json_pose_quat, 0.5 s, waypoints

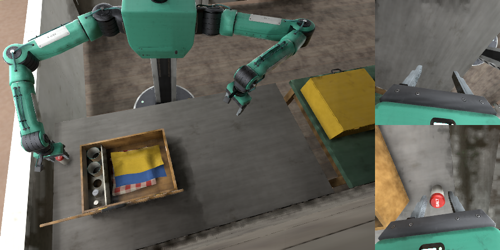R 618 -509 63, -1 0 -100, 17 -98 0, 55. L 465 326 245, -1 0 -100, -87 -49 1, 80. Base. Camera 990 28 1092, -45 8 -89, 7 100 6
{"right": {"position": [0.618, -0.509, 0.063], "rotation": [0.000, 0.996, 0.087, -0.005], "gripper": 0.055}, "left": {"position": [0.465, 0.326, 0.245], "rotation": [0.002, 0.864, -0.503, -0.002], "gripper": 0.080}, "base": [0.000, 0.000, 0.000]}

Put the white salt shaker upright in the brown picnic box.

{"right": {"gripper": 0.045}}
